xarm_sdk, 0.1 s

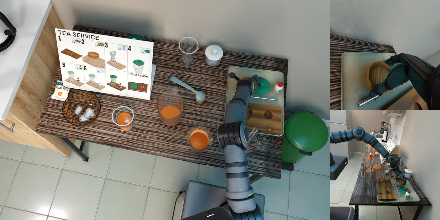R 676 -5 62, 15 16 -98, 70 -71 -1, 78, tips 13 -6 104, 17 85 105, 3 85 105. Base. Camera -22 225 1363, 36 8 -93, 20 -98 -1
arm.set_servo_cartesian([676.4, -5.4, 62.3, -179.6, -12.7, 44.4])
arm.set_gripper_position(823)
arm.move_thumb(12.8, -6.1, 104.4)
arm.move_index(17.4, 84.6, 105.1)
arm.move_middle(3.4, 84.6, 105.1)
base.move(0.0, 0.0, 0.0)

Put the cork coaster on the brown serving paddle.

arm.set_servo_cartesian([637.0, -39.9, 73.7, -180.0, -12.2, 30.4])
arm.set_gripper_position(667)
arm.move_thumb(12.9, 12.8, 106.5)
arm.move_index(16.9, 72.7, 107.1)
arm.move_middle(3.5, 77.3, 105.2)
